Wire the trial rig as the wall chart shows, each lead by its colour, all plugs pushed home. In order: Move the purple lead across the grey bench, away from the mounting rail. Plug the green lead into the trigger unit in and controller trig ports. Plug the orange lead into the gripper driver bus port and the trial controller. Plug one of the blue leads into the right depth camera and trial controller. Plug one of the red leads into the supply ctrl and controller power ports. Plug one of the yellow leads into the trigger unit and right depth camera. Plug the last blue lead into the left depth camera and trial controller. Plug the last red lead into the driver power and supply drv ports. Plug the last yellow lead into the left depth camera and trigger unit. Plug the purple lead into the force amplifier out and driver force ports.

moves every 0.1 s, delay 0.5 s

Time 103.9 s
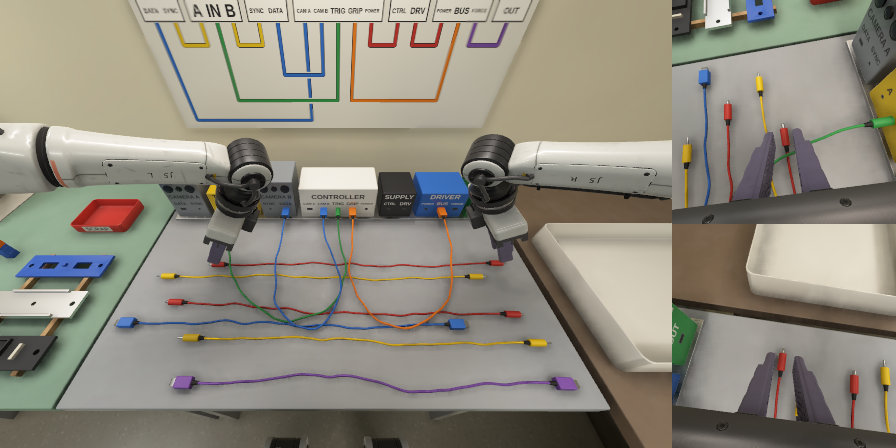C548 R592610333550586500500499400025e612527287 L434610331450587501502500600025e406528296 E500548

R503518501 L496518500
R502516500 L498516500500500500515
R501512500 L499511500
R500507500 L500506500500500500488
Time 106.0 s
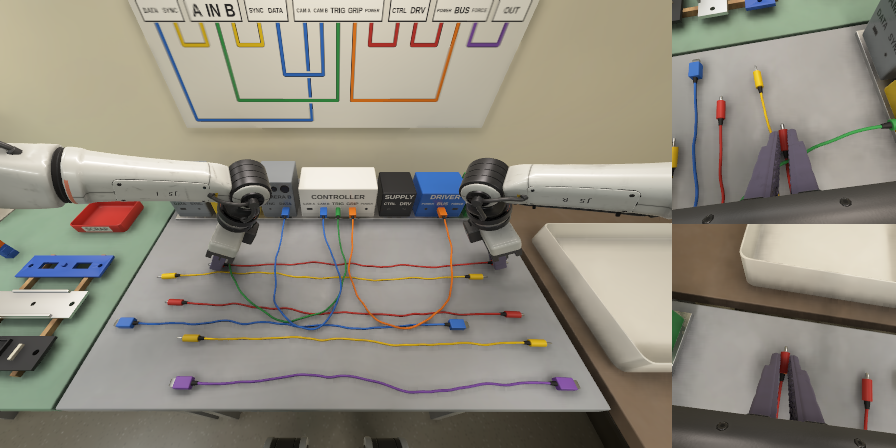C548 R593617332550587501502501400012e612531286 L432617330450587501501499600011e405532296 E500548

R494477454499495499500 L504477457499504501500e499472492
R490480460499494499500 L505480455499504500500e501473492
R486482473499492500500e499484495 L506482458499505500500e503478494
R485490498499488500500e493484504 L511487480499508500500e508488500
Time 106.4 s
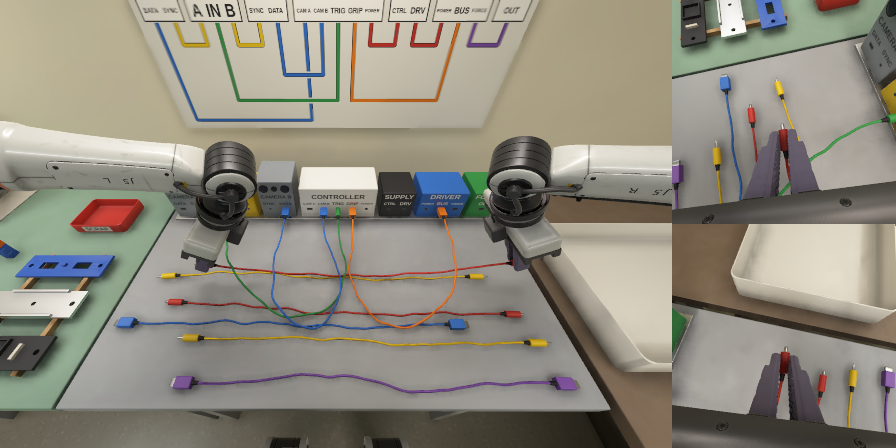C548 R591601320549587506509501400012e619524279 L434603319451587505509499600011e400524292 E500548

R485499521499484500500e490492510 L516493505499512501500
R486504533499482500500 L517498522499515501500
R486504534500481500500 L515501529499516500500
R485503533501481500500 L513503531500517499500
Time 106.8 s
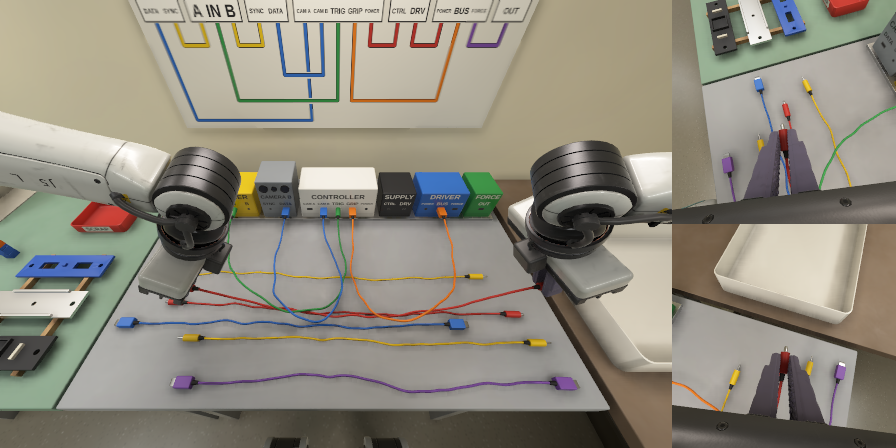C548 R587590301549587512521501402012e624517271 L437592299451587510517498598011e399509288 E500548

R484503532501481500500 L513503532501518499500
R482503531500481501500 L515503531501517500500
R481503529500481501500 L516503530501517500500
R479504527501481500500 L518503529501517500500
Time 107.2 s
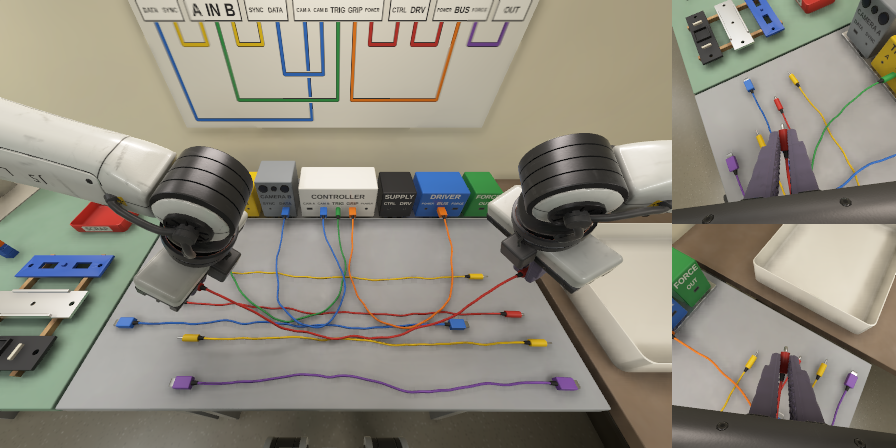C548 R580590312545587522545500411012e620515275 L443590305453586519538500593011e403508290 E500548

R476504526501481500500 L520503527501517500500
R474504524500481500500 L522503525500517499500
R472504522500482501500 L524503524500518499500
R470504520500482501500 L526503522501518500500
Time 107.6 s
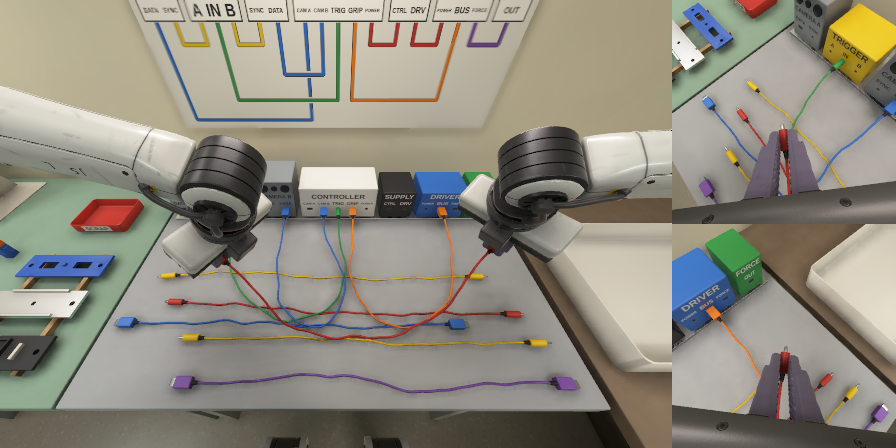C548 R573591326536587534569500428012e617516279 L450591319460586531560500580011e406510292 E500548

R470504518500481500500 L527503520501517500500
R469504516500481500500 L529504518501517499500
R468504515501481501500 L530504516500517499500
R469505516501481501500 L530503515500517500500
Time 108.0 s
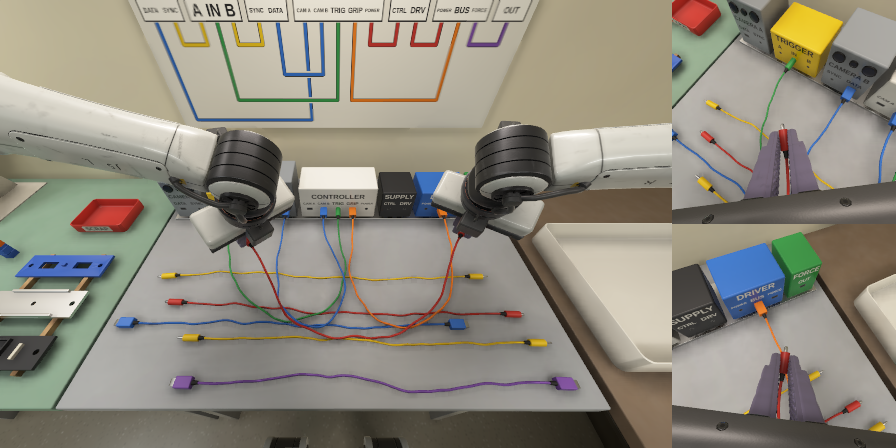C548 R561593337525587543587500450012e613516284 L459593331470586540579500561011e409511294 E500548

R470507516500482501500 L531503514501517500500
R474515517500486500500 L531503513501517499500
R480524519500490500500 L530503512500516499500
R489530520 L526503511500514499500
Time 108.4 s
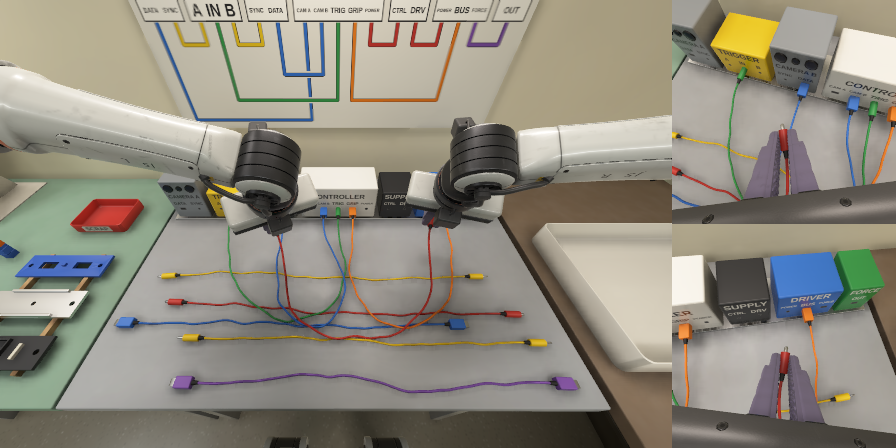C548 R547595344512587549597500477012e608517288 L472594339481586547592499538011e414513297 E500548

R497531519 L522503509501512500500
R500523519 L514501506501508500500
R501512518 L508501503500504500500
R501504511 L503500501500502499500
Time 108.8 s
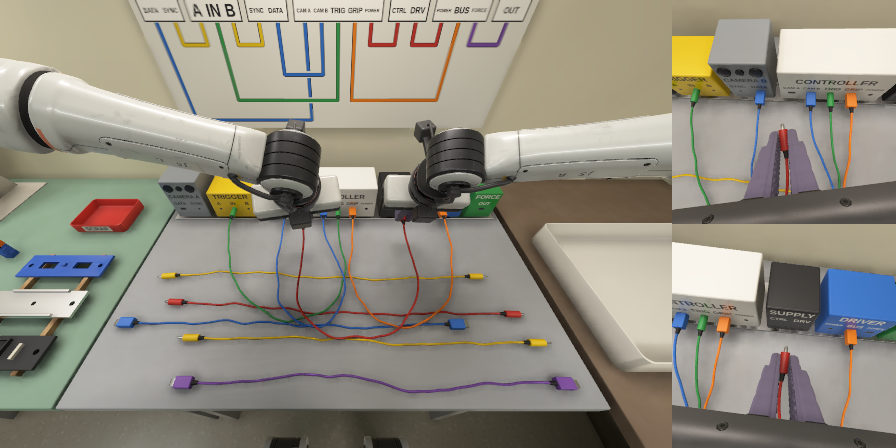C548 R537600351502587550600499497012e604520291 L483596344492586550599499517011e418514299 E500548

R500500504 L501500500
hold
hold
hold
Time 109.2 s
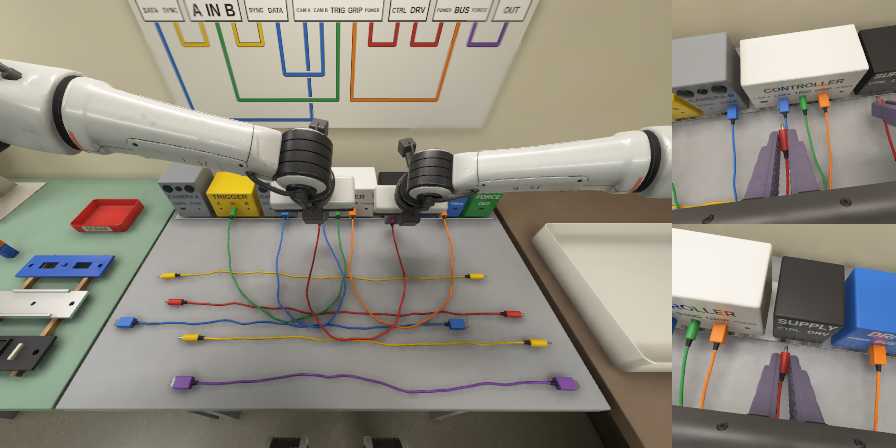C548 R535612360500587549600500500012e598527296 L492597348500586551600499501011e422516300 E500548

R501500501
R501500503
R501500504
R500500504
R500500505
R500500505
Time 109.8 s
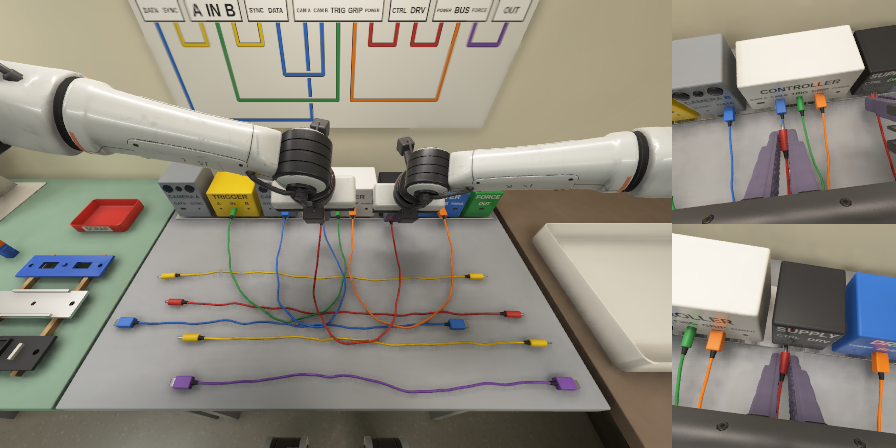C548 R535612361500587550600500500012e598527296 L492597348501586551600499500011e421516300 E500548

R500500505
R501499506
R501499506501500500500
R501499508
